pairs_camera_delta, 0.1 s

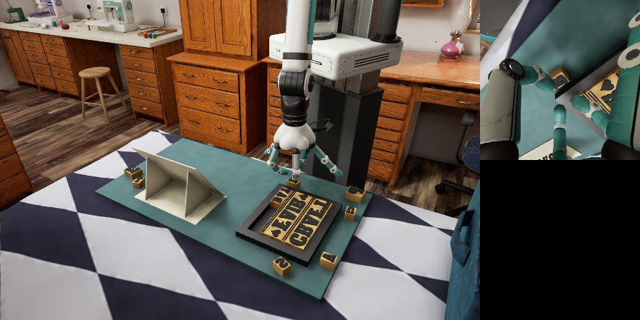R 147 34 909, 6 87 49, -63 42 -66, 33, tips 0 -24 133, 113 -37 129, 14 20 133, -14 19 132, -112 -36 130. Base. Camera 567, -4 -86 -52

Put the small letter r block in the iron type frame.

position x=+0 y=+4 z=+3 rotation rx=+0.0 ry=-0.2 rz=-0.1 grip=-1 thumb thumb_x=+0 thumb_y=-1 thumb_z=+0 index index_x=+0 index_y=+0 index_z=+0 middle middle_x=+1 middle_y=+0 middle_z=+0 ring ring_x=+0 ring_y=+0 ring_z=+0 little little_x=-1 little_y=-1 little_z=-1
